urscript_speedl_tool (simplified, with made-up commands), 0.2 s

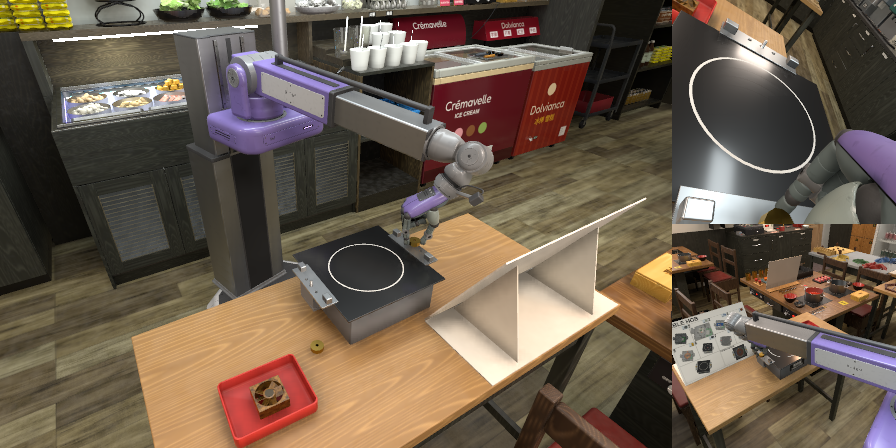R 189 554 791, 0 100 0, -100 0 -4, 5, tips 15 30 122, 15 68 123, 7 32 70, -7 29 64, -17 31 57. Base. Camera 668, 0 54 84, 100 0 0

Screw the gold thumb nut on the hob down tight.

speedl(in_tool([-0.001, 0.003, 0.000, 0.01, 0.00, -1.66]), a=5)
rq_move(241)
set_thumb([0.000, 0.000, 0.000])
set_index([0.000, 0.005, 0.006])
set_middle([0.000, 0.000, 0.000])
set_ring([0.001, 0.000, -0.009])
set_little([0.000, 0.000, 0.000])
set_base([0.000, 0.000, 0.00])
